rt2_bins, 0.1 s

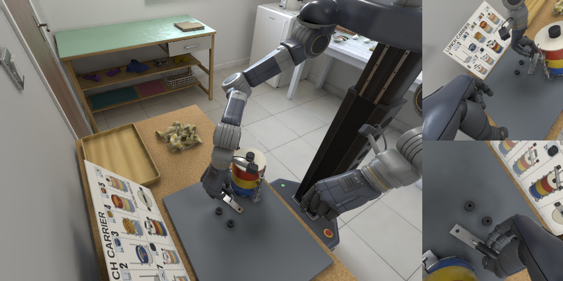R 523 -30 63, -42 -13 -90, 86 26 -44, 15, tips 15 27 124, 24 57 125, 6 55 126, -10 40 66, -21 39 60. L 408 212 226, -1 0 -100, -91 41 0, 43, tips 15 -7 125, 15 -87 126, 6 -43 74, -10 -40 66, -21 -39 60. Base. Camera 782 318 707, -37 -62 -69, -87 49 2

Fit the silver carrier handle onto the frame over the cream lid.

0 128 128 128 128 128 128 226 128 128 128 128 127 128 128 131 128 128 128 128 128 128 128 128 128 128 128 128 128 140 128 128 128 128 128 128 128 128 128 128 128 128 128 128 128 128 128 128
